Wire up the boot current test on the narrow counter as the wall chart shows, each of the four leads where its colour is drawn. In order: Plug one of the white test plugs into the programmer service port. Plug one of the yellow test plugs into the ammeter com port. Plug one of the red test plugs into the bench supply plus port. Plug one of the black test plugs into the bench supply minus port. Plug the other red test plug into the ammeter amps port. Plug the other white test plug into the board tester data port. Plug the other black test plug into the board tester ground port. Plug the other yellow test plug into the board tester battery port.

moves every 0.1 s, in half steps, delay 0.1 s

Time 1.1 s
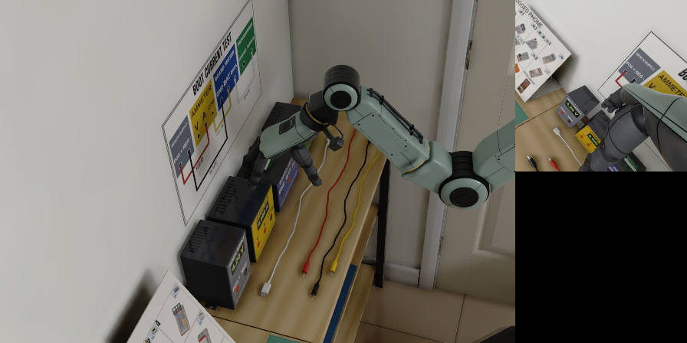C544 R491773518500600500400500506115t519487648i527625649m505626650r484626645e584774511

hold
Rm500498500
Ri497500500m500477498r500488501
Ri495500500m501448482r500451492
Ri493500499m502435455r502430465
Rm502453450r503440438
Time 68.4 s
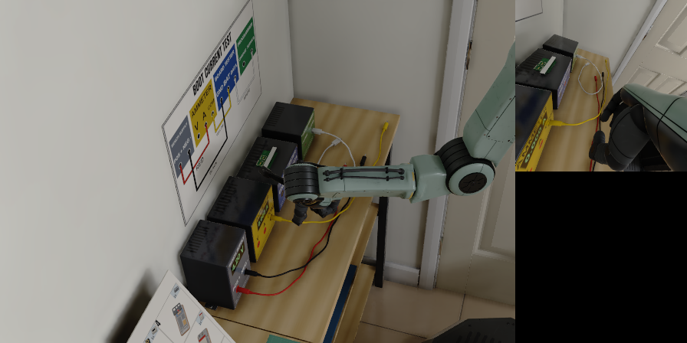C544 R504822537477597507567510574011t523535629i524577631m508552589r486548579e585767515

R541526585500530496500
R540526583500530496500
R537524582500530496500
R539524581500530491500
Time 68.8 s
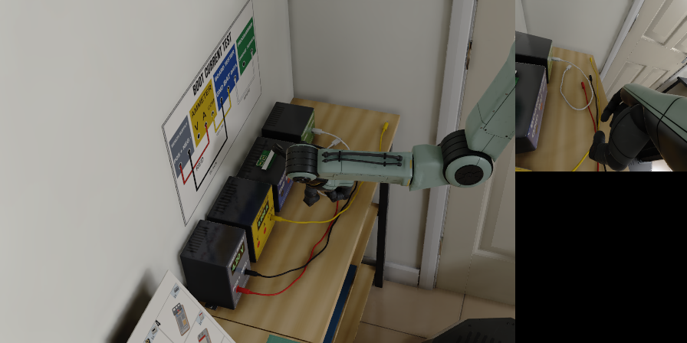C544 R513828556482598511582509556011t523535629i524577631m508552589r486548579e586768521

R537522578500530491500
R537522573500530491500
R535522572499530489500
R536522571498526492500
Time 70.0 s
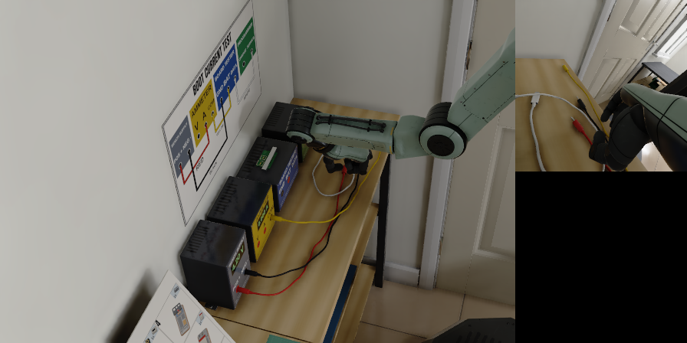C544 R531838589498599514599500517011t523535629i524577631m508552589r486548579e579763538

R497510512500506500500
R493522528500512500500
R490528534500516500500
R490530534500516500500
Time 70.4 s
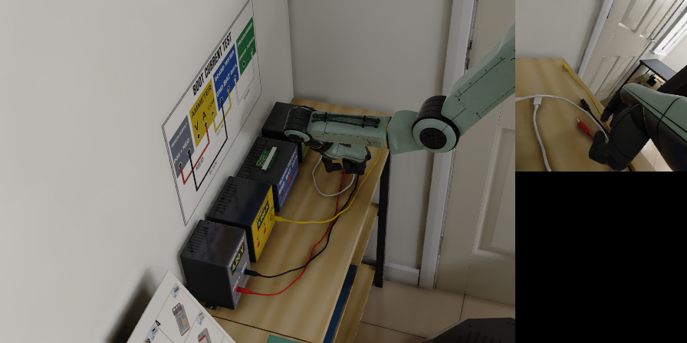C544 R530841593499599514599500511011t523535629i524577631m508552589r486548579e575760541

R494530520
R500528509501504502500
R501524502
R498518501
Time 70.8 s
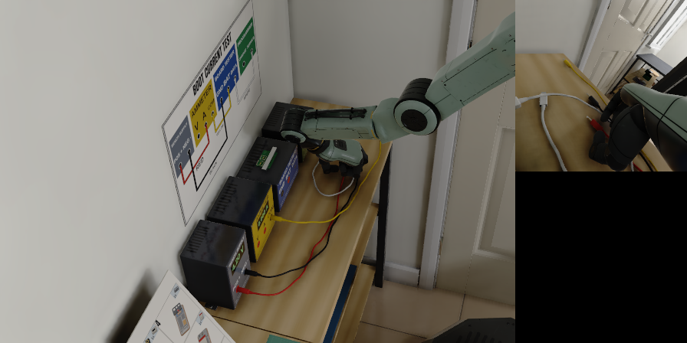C544 R529848597499599514600500504011t523535629i524577631m508552589r486548579e567753548

R497510499
hold
hold
R502500499
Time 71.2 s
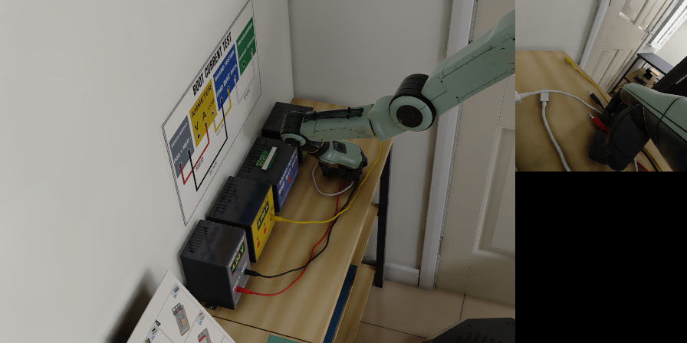C544 R528850597499599514600500504011t523535629i524577631m508552589r486548579e564751549

hold
hold
hold
hold
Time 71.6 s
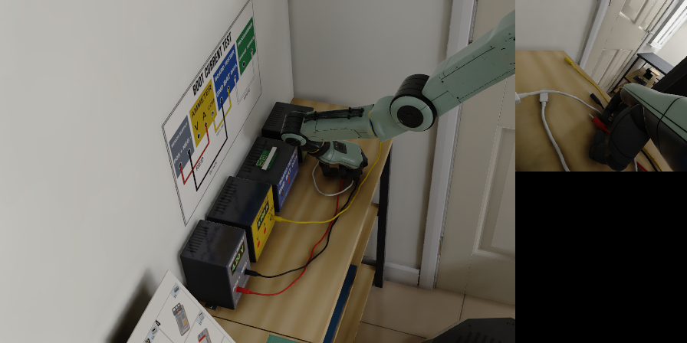C544 R529850597499599514600500504011t523535629i524577631m508552589r486548579e565751549

hold
Rt500501500i500498500
Rt499505500i500495500
Ri500495500
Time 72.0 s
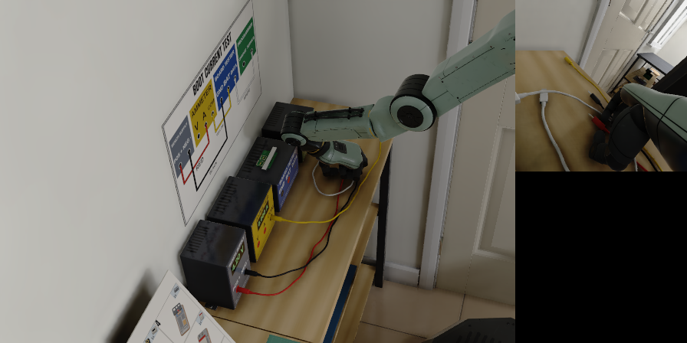C544 R529850597499599514600500504010t523535629i524576631m508552589r486548579e565751549

Rt500504500i501495500
Ri501495500
Ri500495500
Rt500502500i500495500
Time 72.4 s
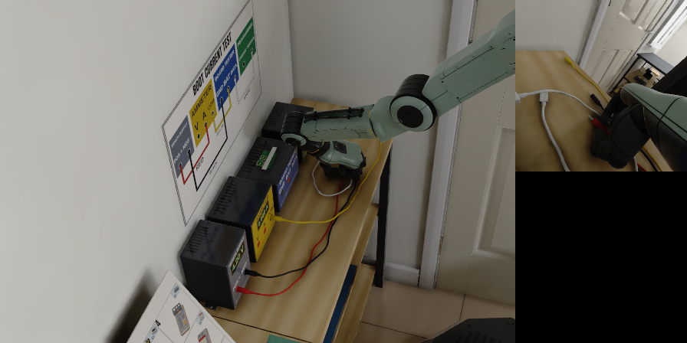C544 R529850597499599514600500504002t522540629i525570631m508552589r486548579e565751549

Rt500504500i501495500
Rt500500499i500499499
Rt501504498i501495497m500500499r500500499
Rm500500497r500501497
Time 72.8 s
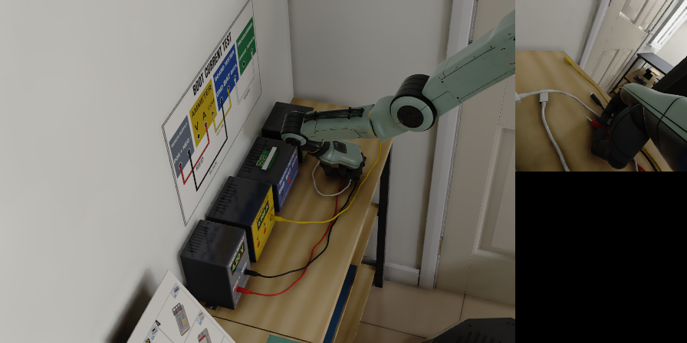C544 R529850597499599514600500504000t522541629i525567631m508552589r486548579e565751549

Rm500500496r500500497
Rt500505498i501495498m500500496r500500497
Rm500500496r500500497
Rt500506498i501494498m500500496r500500497
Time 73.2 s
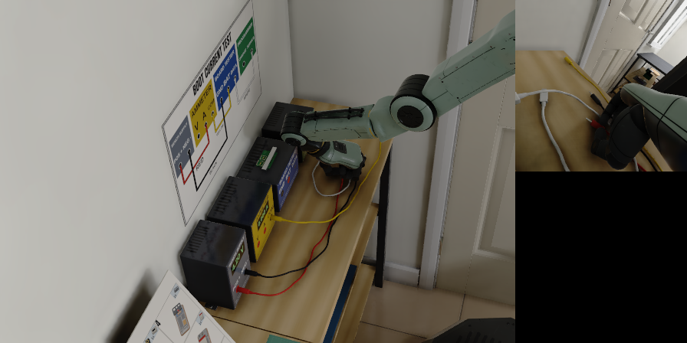C544 R529850597499599514600500504000t522541629i525566631m508552585r486548576e565751549

R500498500t501507497i501494497r500501497
R500484500i501493497m500500499
R499468498500498500500t501508497i501492496r500501500
R493456486500492500500t501509496m500500501
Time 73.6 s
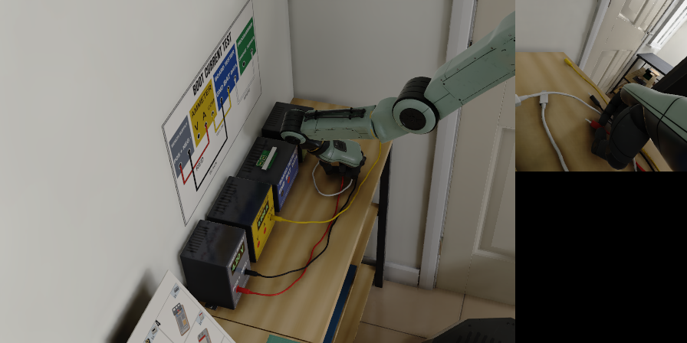C544 R528846597499599514600501505000t522542629i525566631m508552582r486550573e568754547

R486450471500484500500t501510496i502491495
R481448456502476499500
R473450440504470498500
R472460432504464500500t502511495i502489494
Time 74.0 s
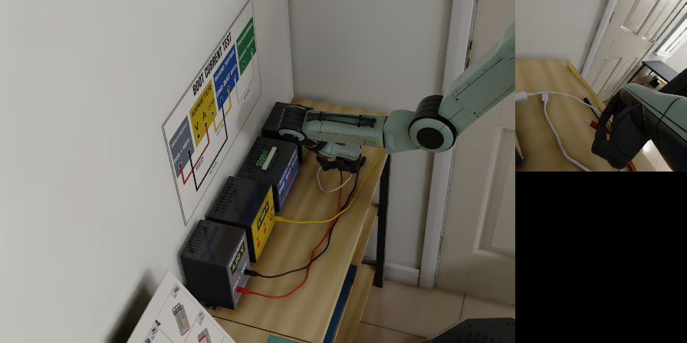C544 R524835588496599515598500522000t522542629i525566631m508552582r486550573e575761537

R471472430503462501500
R471482430502464499500t502512494i502488493m500500499r500500499
R471488430503464501500
R470492432501462502500t501512494i500487492
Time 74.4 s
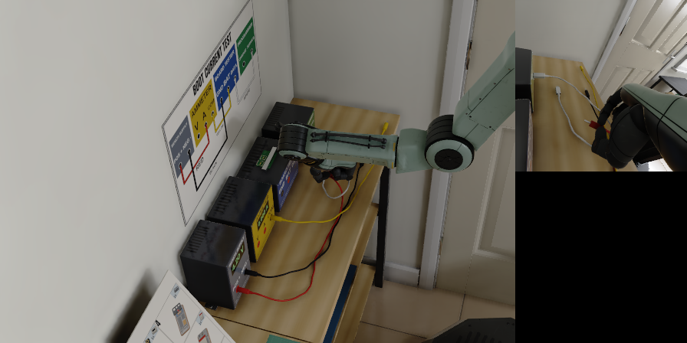C544 R518830574492599515589500545000t522543629i528566632m508552582r486550573e579764530

R471496434501462502500t502513493i499487491r500500499
R470498437503464501500
R470500437501464502500t503514492i501486490m500501499
R467502440502464504500
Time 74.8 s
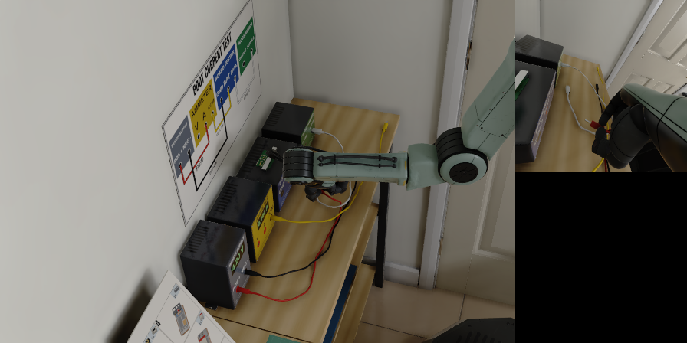C544 R511829559487598514573499569000t522543629i524566632m508552582r486550572e584767522

R468506442502464504500t503515492i504485490m500500499r500500499
R469510440501464502500
R468514438501464502500t503517491i504484489m500500499r500501499
R468520442499468503500
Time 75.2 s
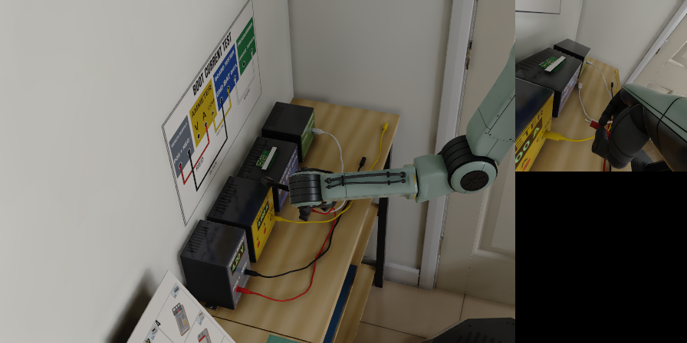C544 R504831546483598511551499586000t522543629i525566632m508553580r486550571e587768517

R471526449499474503500t503518490i504483488m500500499
R475530457499480503500
R480528463499486503500i504482487m500500499r500500499
R486518476501492502500t503519489i504481487
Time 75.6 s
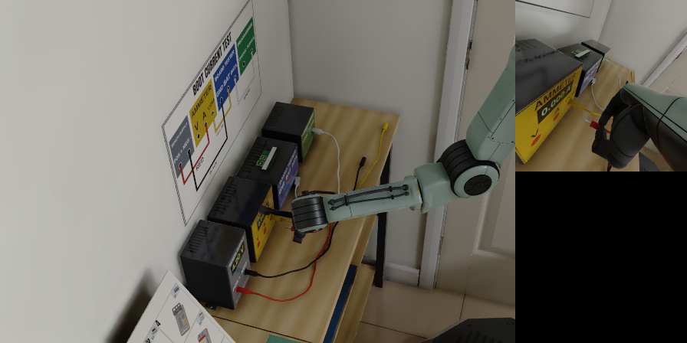C544 R497837535480598508534499594000t522543629i525566632m508553579r486551571e587768513

R496508491500496500500
Rt503520489i504480486m500501499r500500499
R501500502498500501500
Rt503520489i504479484m500500498
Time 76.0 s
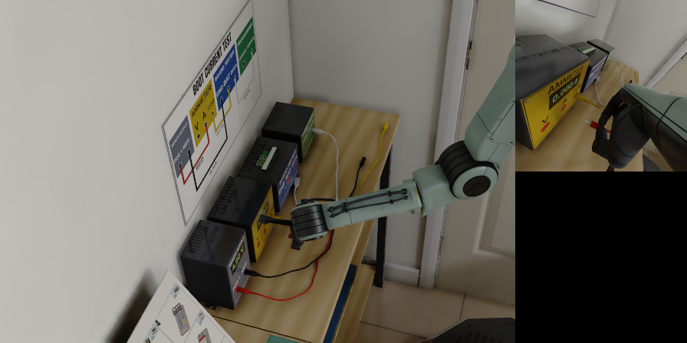C544 R496839533479598507531499595000t522544628i525566632m508554578r486551569e586767512

R489502505499504498500
R469504510498508496500t504521488i505478483m500500499r500501499
R457504516498510496500
R458502518498508496500t504522488i505477482m500501499
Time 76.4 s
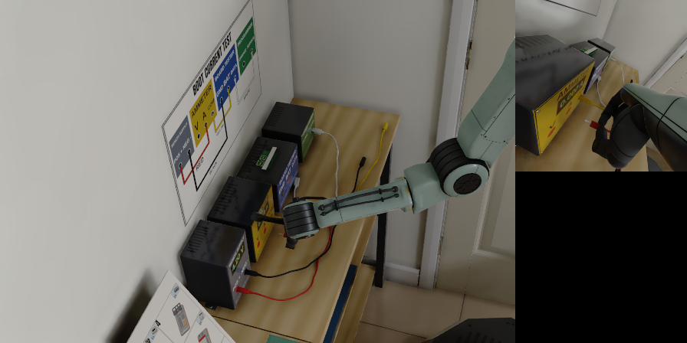C544 R492840534481598507535500594000t522544628i525566632m508554577r486551568e581765512

R468500513499506498500
R479498508
R487498504
R490498503
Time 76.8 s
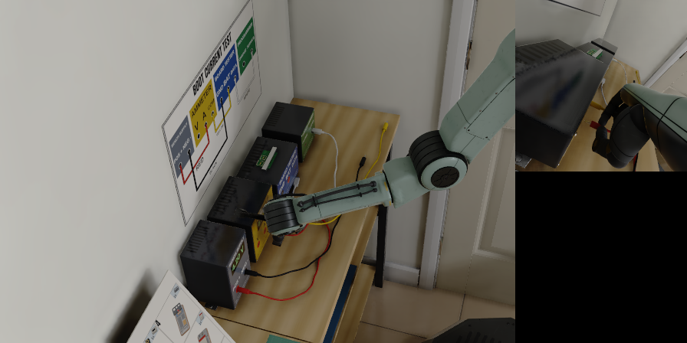C544 R486840537483598507538500592000t522544628i525566632m508554576r486552568e570760512

R490500503
R491500504
R495500503
hold
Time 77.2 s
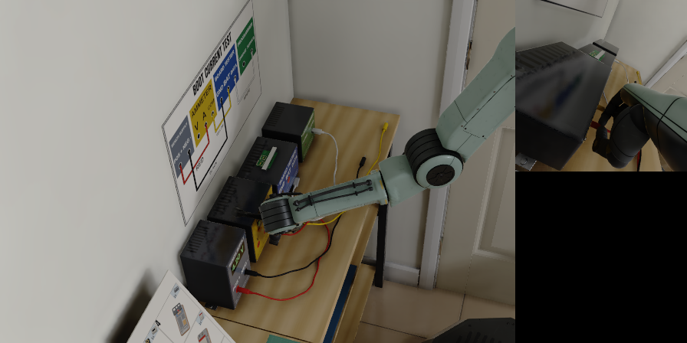C544 R484840537482598507538500592000t522544628i525566632m508554576r486552568e567758512

hold
R492500502
R488500503
R487498504
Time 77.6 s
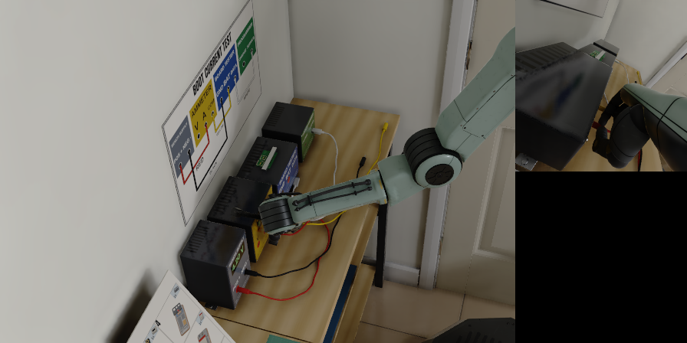C544 R483840538482598508538500592000t522544628i525566632m508554576r486552568e567758512

R487498504
R484498503t504521489i506476481r500500499
R482498504
R480496505
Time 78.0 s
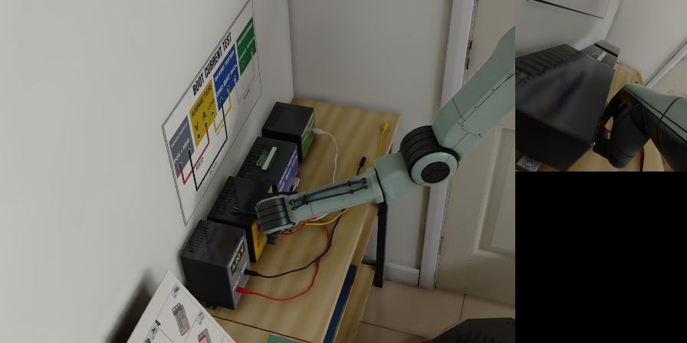C544 R482840538483598508538500592000t520544628i524566632m508554576r486552567e564756512

R476496505
hold
hold
Rt506522487i506477482
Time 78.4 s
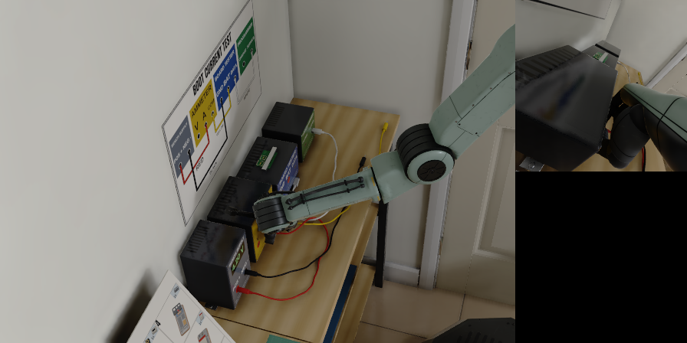C544 R481840538483598508539500592000t520545628i524567632m508554576r486552567e562755512

hold
Rt504517491i504482488
R494498501t501506497i501493496
R500498500t500499500i500500501
R502500499i500501500
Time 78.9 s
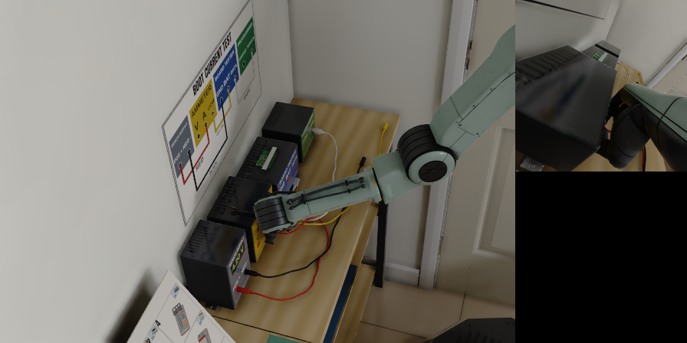C544 R481840538482598508538500592000t520544628i524567633m508554576r486552567e563755512

Rt500499500
Rt500499499i500501499
Rt500497500i500503500
Rt501493500i499508498m500499504r500499504
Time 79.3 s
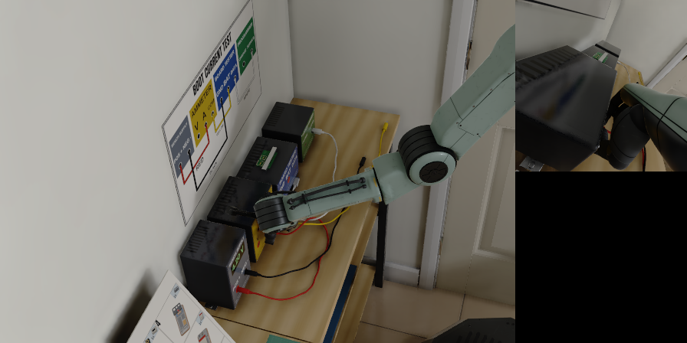C544 R481840538482598507538500592000t520543628i524568633m508554576r486552567e564756513

Rt502491501i499510498m500498508r500499506
Rt502494501i499507499m500498509r500499506
Rt501498501i499504500m500499508r500499507
Rt501501500i500502500m500500506r500499506
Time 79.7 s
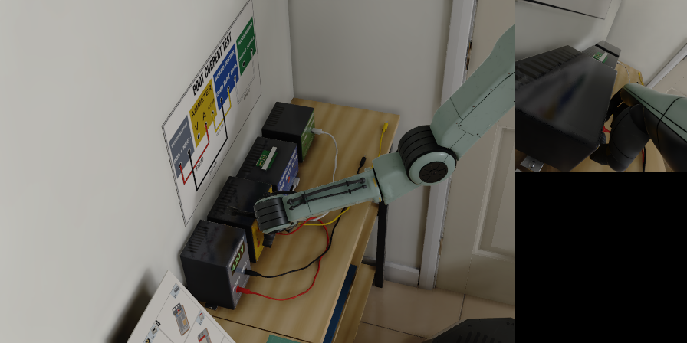C544 R481840538482598508538500592011t522534629i523577630m508552584r487550573e564756512

R510486497r500498505
R525466492i500501500
R545460487i500499500
R563466483
